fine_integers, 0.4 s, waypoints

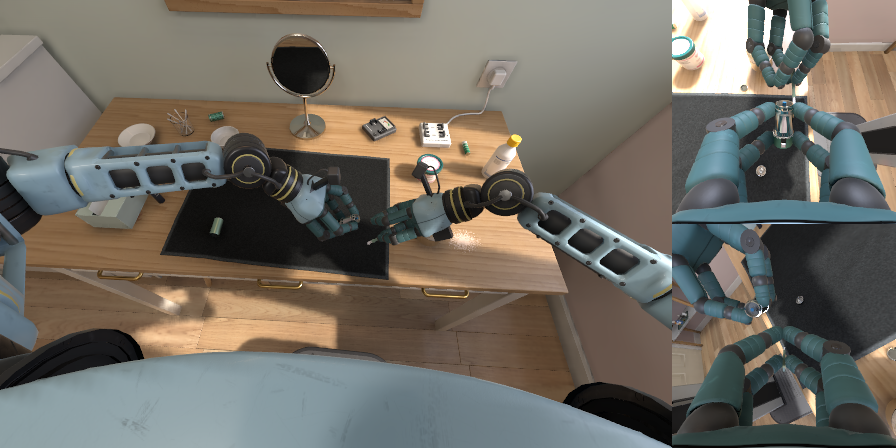R 392 -59 140, 0 77 -64, 76 -42 -50, 0, tips 19 -7 131, 19 6 130, -19 8 131, -19 -8 131. L 392 14 151, 0 -70 -71, -100 -1 0, 14, tips 19 15 130, 19 -15 130, -19 -17 130, -19 15 130. Base. Head 6 60. Camera 119 6 618, 49 5 -87, 10 -100 0
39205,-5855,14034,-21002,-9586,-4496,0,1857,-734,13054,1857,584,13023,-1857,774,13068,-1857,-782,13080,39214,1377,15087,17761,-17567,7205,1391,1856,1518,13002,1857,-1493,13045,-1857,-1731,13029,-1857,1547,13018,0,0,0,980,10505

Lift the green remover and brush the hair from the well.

39451,-6566,15933,-22645,-1524,-791,0,1857,-531,12982,1857,256,12883,-1857,314,12935,-1857,-307,12939,39217,1389,15097,17761,-17568,7204,11,1856,-56,12322,1857,1026,11735,-1857,1282,11327,-1857,-1629,11037,-2,0,2,985,10504
